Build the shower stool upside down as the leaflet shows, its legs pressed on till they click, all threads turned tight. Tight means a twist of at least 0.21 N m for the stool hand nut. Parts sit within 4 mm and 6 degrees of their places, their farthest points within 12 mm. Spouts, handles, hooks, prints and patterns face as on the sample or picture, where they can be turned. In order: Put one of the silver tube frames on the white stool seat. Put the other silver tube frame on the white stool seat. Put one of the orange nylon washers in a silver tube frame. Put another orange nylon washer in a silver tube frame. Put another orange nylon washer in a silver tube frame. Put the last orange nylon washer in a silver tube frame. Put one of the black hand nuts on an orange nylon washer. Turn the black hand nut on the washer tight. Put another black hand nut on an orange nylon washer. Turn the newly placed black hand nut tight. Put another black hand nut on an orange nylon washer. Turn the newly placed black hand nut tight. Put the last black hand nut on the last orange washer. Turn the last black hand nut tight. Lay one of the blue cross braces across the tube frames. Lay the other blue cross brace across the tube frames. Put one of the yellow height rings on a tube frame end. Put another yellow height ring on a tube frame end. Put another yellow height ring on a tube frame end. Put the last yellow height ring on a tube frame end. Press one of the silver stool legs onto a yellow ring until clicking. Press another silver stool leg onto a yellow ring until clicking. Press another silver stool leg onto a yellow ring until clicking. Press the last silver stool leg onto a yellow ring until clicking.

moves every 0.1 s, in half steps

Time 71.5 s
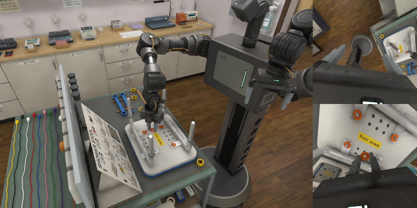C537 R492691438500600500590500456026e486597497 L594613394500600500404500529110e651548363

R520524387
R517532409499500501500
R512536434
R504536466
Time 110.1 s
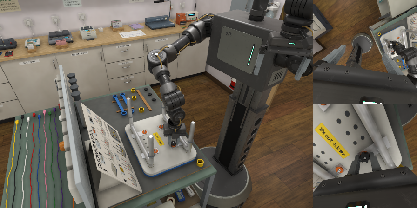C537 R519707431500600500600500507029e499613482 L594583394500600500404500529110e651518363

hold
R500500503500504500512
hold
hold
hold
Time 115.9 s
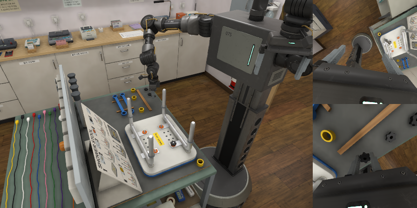C537 R491704535499600500499500600030e488598585 L594583394500600500404500529110e651518363

R483432407501466499500e458466422
R482436402501466499500e459468415
R482440402500466500500e464468409
R482440399500466500500
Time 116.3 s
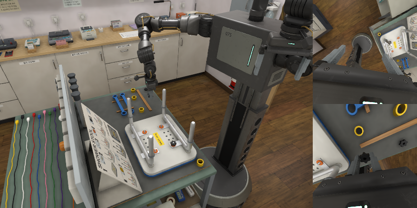C537 R487691515500600500476500597030e480592569 L594583394500600500404500529110e651518364

R485442399500468500500
R488448396500468500500
R493452393500466500500
R500462391500466500500
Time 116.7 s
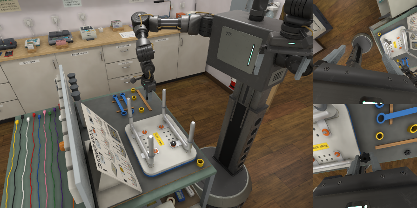C537 R485681495500600500455500589030e475585550 L594583394500600500404500529110e651518363

R512474388500466500500e495478388
R530498394500468500500e500496388
R546522404500468500500e506516391
R561550423499466501500e512538402
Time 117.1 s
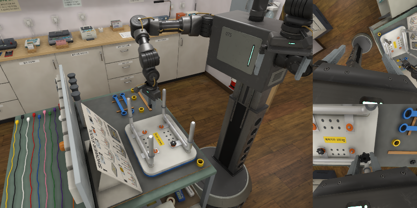C537 R491682474500600501436499577030e475584528 L594583394500600500404500529110e651518364

R567566440499466501500e517548412
R565582454499468499500
R553582464499472499500
R532572480499480499500
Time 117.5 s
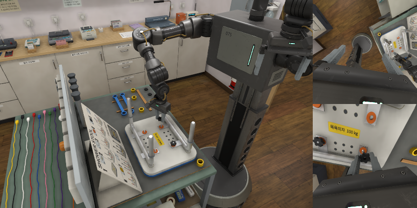C537 R503697465500600500421500561030e479595513 L594583394500600500404500529110e651518363

R512552492499490501500
R501530499500496500500
R500514500
hold
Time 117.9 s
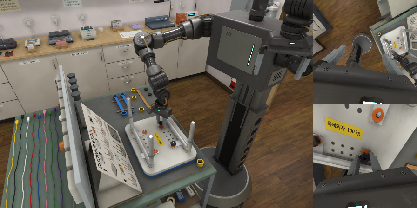C537 R504703465500600500419500559030e480601510 L594583394500600500404500529110e651518363

hold
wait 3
R500502500
R500506500
R500512500
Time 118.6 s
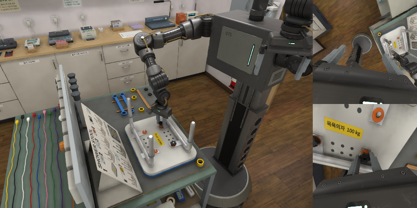C537 R504703465500600500419500559030e480601511 L594583394500600500404500529110e651518363

R500512500
R501512501
R500512500
R499510501
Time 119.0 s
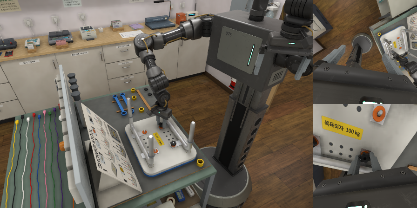C537 R504706465500600500419500559030e481603510 L594583394500600500404500529110e651518363

R499506501
R500502500499500501500
hold
hold
R500500500500500500500
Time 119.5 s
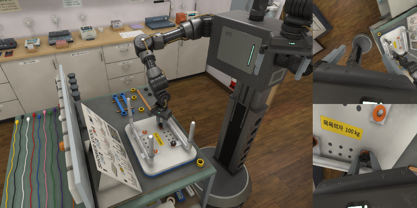C537 R504706465500600500419500559030e481604511 L594583394500600500404500529110e651518363

hold
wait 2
R500500500500530500500
R499502501500562500500
R499502501500594500500
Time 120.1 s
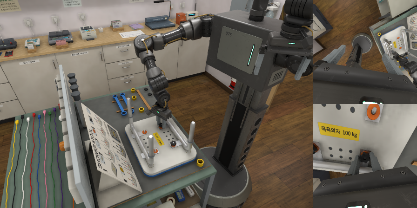C537 R504706465500600500432500573030e481605512 L594583394500600500404500529110e651518363

R499502501500606500500
R499502501500588500500
R499502501500564500500
R499502501501546501500
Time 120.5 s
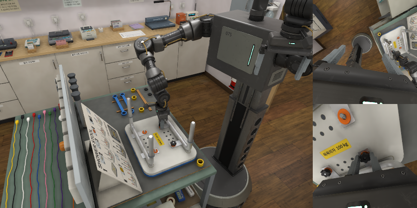C537 R504706465500600500484500599030e481609514 L594583394500600500404500529110e651518363

R499502501501542501500e501502499
R499502501500540500500
R500502500500546500500
R500502500500572500500
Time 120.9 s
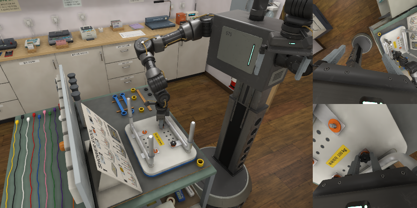C537 R504706465500600500513500599030e481610514 L594583394500600500404500529110e651518363

R501502501500598500500
R501502501500602500500e502514507
R501502501500580500511e498494496
R500502500500520500500
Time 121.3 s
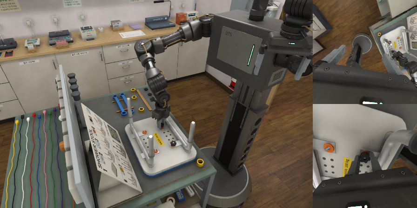C537 R504706465500600500568500573030e481612515 L594583394500600500404500529110e651518363

R500502500500460500500
R500502500500414500500e498480487
R500500500500390500500
R500498500500380500500
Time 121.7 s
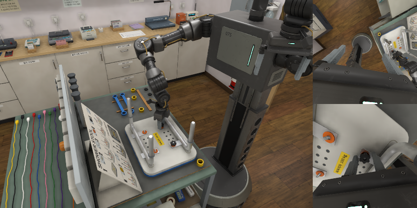C537 R504707465500600500529500596041e481608513 L594583394500600500404500529110e651518364

R500498500500378500500
R500498497500378500500
R501500499500378500500e501474482
R501500499500378500500
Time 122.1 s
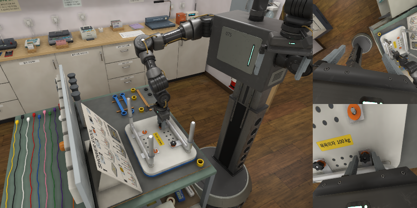C537 R504707465500600500449500586041e481604510 L594583394500600500404500529110e651518364

R500500500500378500500
R500500500500378500500e501474484
R501500501500376500500
R501498501500376500500e500486494
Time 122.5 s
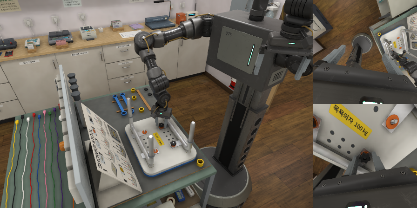C537 R504707465500600500402500519041e481599507 L594583394500600500404500529110e651518363

R500500500500378500500
R500500500500378500500e499504504
R500500500500378500500
R501500501500380500500e497506509
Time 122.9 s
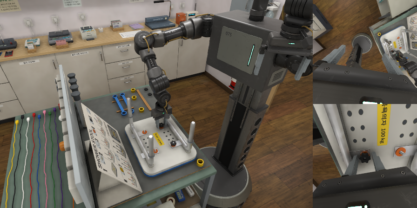C537 R504707465500600500420500440041e481598507 L594583394500600500404500529110e651518363

R500498500500382500500
R500500500501394499500
R499500501500418500482
R500500500500476500500
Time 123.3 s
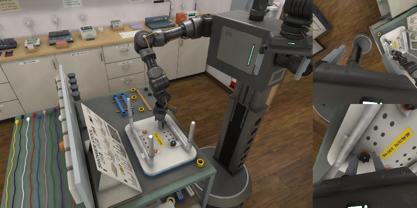C537 R504707465500600500478500402041e481597506 L594583394500600500404500529110e651518363

R500500500500538500500
R500500500500588500500
R500500500500612500500
R500500500500622500500
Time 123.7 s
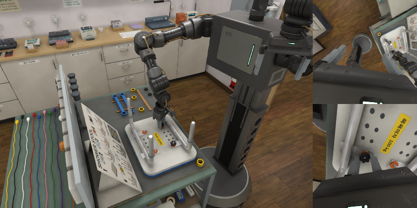C537 R504707465500600500438500421030e481600508 L594583394500600500404500529110e651518363

R500500500500624500492
R500500500500624500500
R500500500500622500500
R500500500500622500500
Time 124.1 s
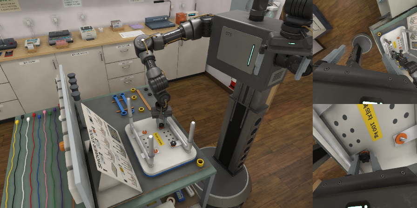C537 R504707465500600500400500493030e481605511 L594583394500600500404500529110e651518363

R500500500500622500500e500520514
R500500500500624500500
R500500500500620500500
R500500500499592501500
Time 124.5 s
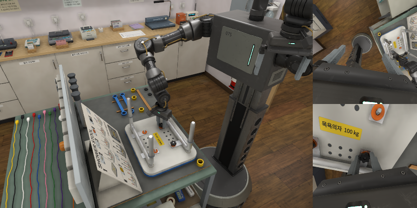C537 R504707465500600500428500569030e481610514 L594583394500600500404500529110e651518363

R500500500500564500500
R500500500500544500500
R500500500500540500500
R500500500500540500500
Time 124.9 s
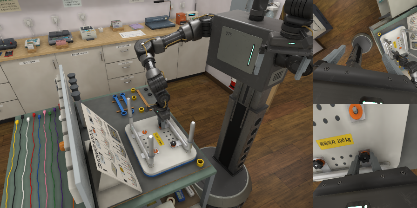C537 R504707465500600500458500591030e481612515 L594583394500600500404500529110e651518363

R500500500500540500500
R500500500500540500500
R500500500500540500500e500500500
R500500500500540500500e498492496
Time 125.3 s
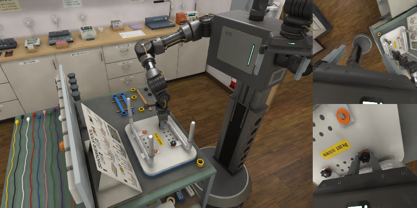C537 R504707465500600500485500599030e482613516 L594583394500600500404500529110e651518363

R500500500500540500500e497484492
R500500500500540500500
R500500500500544500500
R500500500500570500500
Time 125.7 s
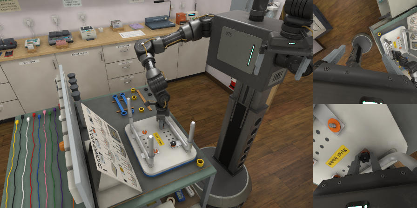C537 R504707465500600500513500599030e481612515 L594583394500600500404500529110e651518363

R500500500500598500500e500496497
R500500500500602500500
R500500500500586500500
R500500500500554500500
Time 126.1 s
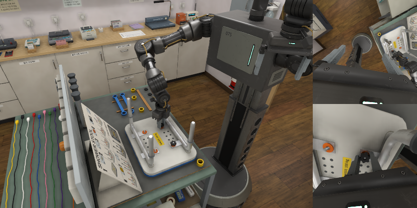C537 R504707465500600500569500573030e481613515 L594583394500600500404500529110e651518363

hold
hold
hold
R500500500500470500511
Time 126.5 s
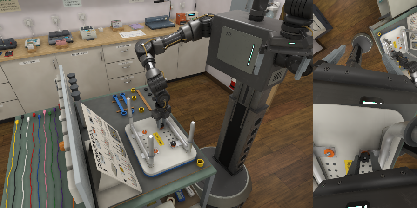C537 R504707465500600500575500566030e482613516 L594583394500600500404500529110e651518363

R500500500500436500500e497482492
R500500500500406500500
R500500500500388500500
R500500500500380500500
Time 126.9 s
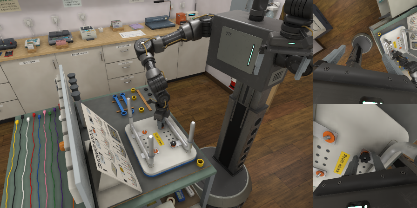C537 R504707465500600500529500596041e481610514 L594583394500600500404500529110e651518363

R500500500500378500500
R500498500500378500500e498472485
R500498500500376500500
R500500500500376500500
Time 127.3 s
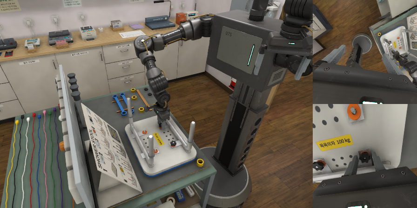C537 R504707465500600500448500586041e481605511 L594583394500600500404500529110e651518363

R501500501500378500500
R500500500500378500500e501472482
R500500500500378500500
R500500500500378500500
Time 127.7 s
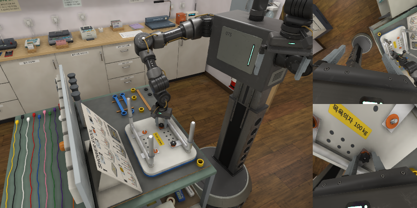C537 R504707465499600500402499520041e481600508 L594583394500600500404500529110e651518363

R501498501499376499500e501488493
R500498500499378499500
R500500500500378500500e500500500
R500500500500378500500e501504499
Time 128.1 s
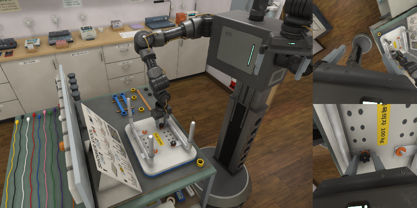C537 R504707465500600499419500441041e481598506 L594583394500600500404500529110e651518363

R500500500500380500500e500506503
R500500500500394500500e500506503
R500500500500418500482
R500500500500478500500
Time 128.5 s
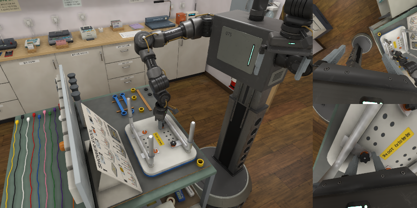C537 R504707465500600500478500402037e481599507 L594583394500600500404500529110e651518363

R500500500500538500500
R500500500500588500500
R500500500500612500500
R500500500500622500492
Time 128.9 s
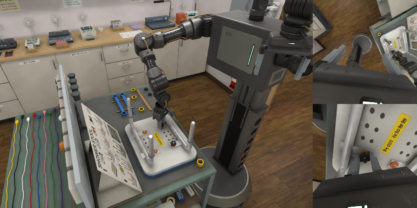C537 R504707465500600500438500422030e481602509 L594583394500600500404500529110e651518363

R500500500500622500500
R500500500500622500500
R500500500500622500500
R500500500500624500500
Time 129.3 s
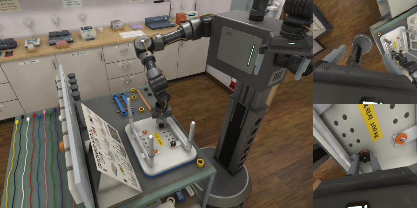C537 R504707465500600500400500493030e481607512 L594583394500600500404500529110e651518363

R500500500500624500500e502518510
R500500500500622500500
R500500500500622500500
R500500500500624500500
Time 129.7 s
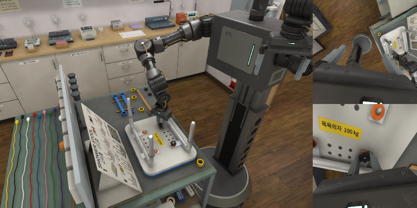C537 R504707465500600500428500570030e481611515 L594583394500600500404500529110e651518363

R500500500500622500500e502510504
R500500500500622500500e500498497
R500500500500622500500e500498497
R500500500500622500500e500496497
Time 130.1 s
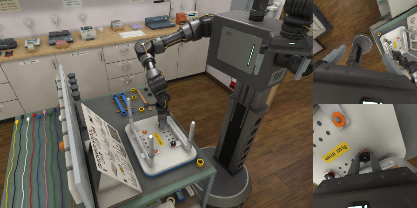C537 R504707465500600500503500600030e481613515 L594583394500600500404500529110e651518363

R500500500500620500500
R500500500500608500500e501504501
R500500500500588500500e498492496
R500500500500552500500
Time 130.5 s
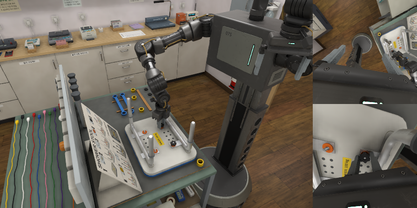C537 R504707465500600500569500572030e481612515 L594583394500600500404500529110e651518363

hold
hold
hold
hold
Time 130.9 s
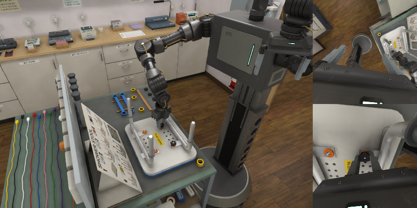C537 R504707465500600500575500566030e481612515 L594583394500600500404500529110e651518363

R500500500500470500512
R500500500500438500500
R500500500500406500500
R500500500500390500500e498476485
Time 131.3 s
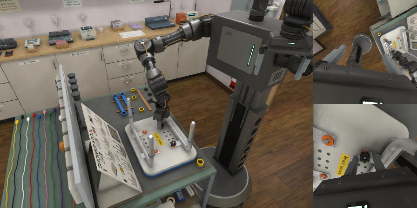C537 R504707465500600500538500592042e481610514 L594583394500600500404500529110e651518363

R500500500500380500500
R500498500500378500500
R500498500500378500500e499474483
R500500500500378500500
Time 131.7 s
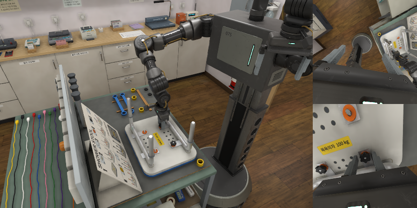C537 R504707465500600500457500590042e481605511 L594583394500600500404500529110e651518363

R500500500500378500500
R500500500500380500500
R500500500500378500500e501474484
R500500500500378500500
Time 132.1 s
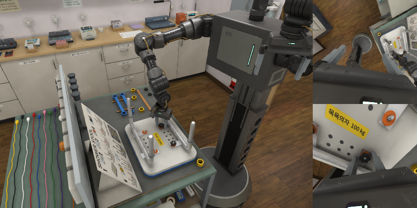C537 R504707465499600500404499529042e481600508 L594583394500600500404500529110e651518363

R500498500499378499500e500486494
R500498500499378499500
R501500501500378500500e499502504
R501500501500378500500
